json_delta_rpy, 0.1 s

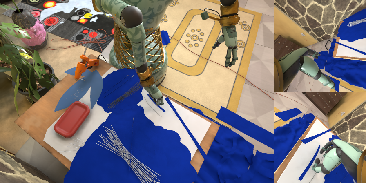R 417 -53 25, 0 0 -100, 93 36 0, 12, tips 15 22 91, 14 57 92, 5 36 62. L 428 195 267, 0 0 -100, -100 0 0, 81, tips 13 10 103, 18 -89 104, 3 -89 105. Camera 803 -272 785, -51 17 -84, 31 95 0

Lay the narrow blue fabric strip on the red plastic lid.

{"right": {"position": {"x": -0.3, "y": -0.3, "z": -6.4}}}
